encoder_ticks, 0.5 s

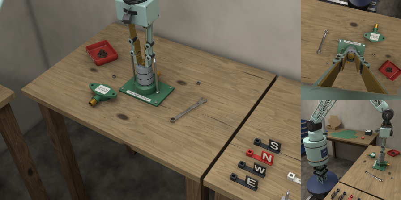R joints -1 41 93 0 46 -2, 861 10 150, 0 0 -100, -5 100 0, 33. Torso joints 145. Camera -50 -753 997, 58 48 -66, 58 -81 -8
2040,2516,3106,2046,2569,2023,33,145

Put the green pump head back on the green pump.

2040,2504,3100,2046,2588,2023,35,145
